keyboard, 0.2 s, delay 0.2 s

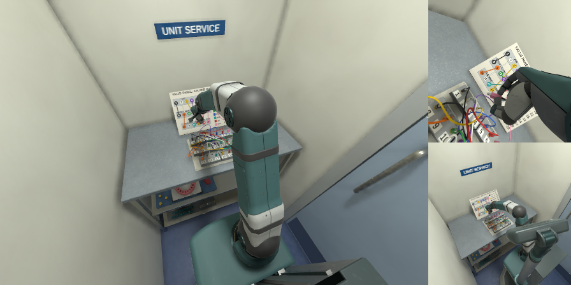R -87 521 657, 13 98 15, -55 -6 84, 2, tips 18 34 107, 18 56 109, 6 45 63. Base. Head -19 47. Camera 740, 0 73 68, 100 0 0

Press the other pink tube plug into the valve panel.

> d52 f1 s12 i3 q1 l5 x2 thumb 0 1 -1 index 0 -1 -1
